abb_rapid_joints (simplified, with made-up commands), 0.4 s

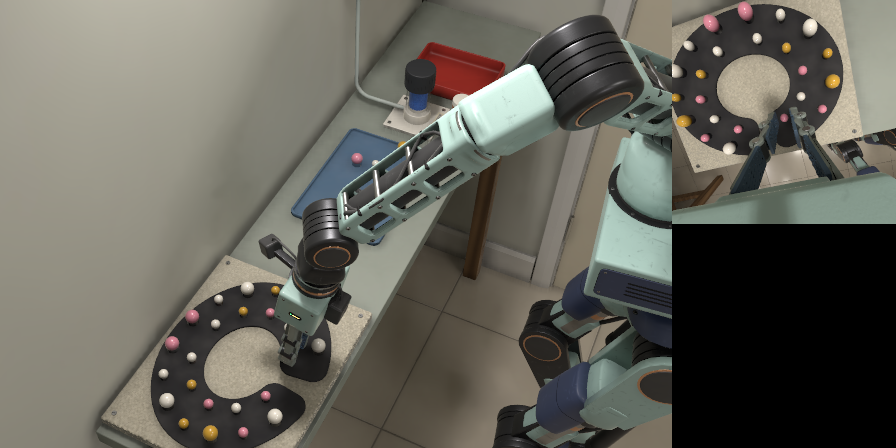R joints -64 49 -29 97 24 32 31, 475 343 49, 21 -2 -98, -11 -99 0, 23. Torso joints 391. Base. Camera 164 1004 1108, 24 -63 -74, -94 -35 0
MoveAbsJ [-63.6,48.9,-29.5,97.3,23.7,31.7,31.2], v10, fine, tool0;
g_MoveTo 22.6;
Set_torso [391.0];
Set_base [0.0,0.0,0.0];

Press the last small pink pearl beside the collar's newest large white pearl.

MoveAbsJ [-64.1,47.4,-30.3,97.3,22.9,33.4,31.5], v40, fine, tool0;
Set_base [0.0,-0.1,0.0];
